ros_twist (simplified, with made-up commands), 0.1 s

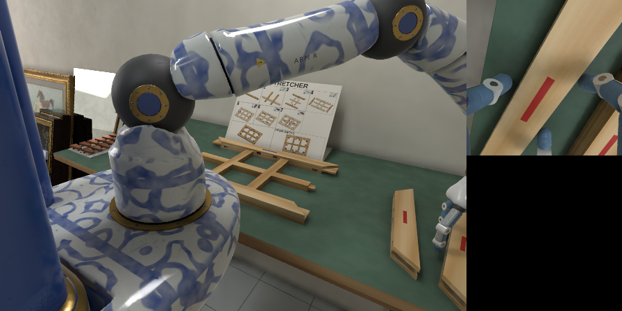R 451 -460 26, -1 0 -100, 15 99 0, 81, tips 0 -47 147, 42 24 147, -43 25 147. Base. Camera -214 -298 404, 79 48 -38, 53 -85 3

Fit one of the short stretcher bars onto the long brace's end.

twist: {linear: {x: 0.000, y: 0.000, z: 0.000}, angular: {x: 0.00, y: 0.00, z: 0.00}}
gripper: {position: 0.070}
thumb: {thumb_x: 0.000, thumb_y: 0.112, thumb_z: 0.001}
index: {index_x: -0.048, index_y: -0.029, index_z: 0.000}
middle: {middle_x: 0.055, middle_y: -0.033, middle_z: 0.006}
cmd_vel: {linear: {x: 0.000, y: 0.000}, angular: {z: 0.00}}
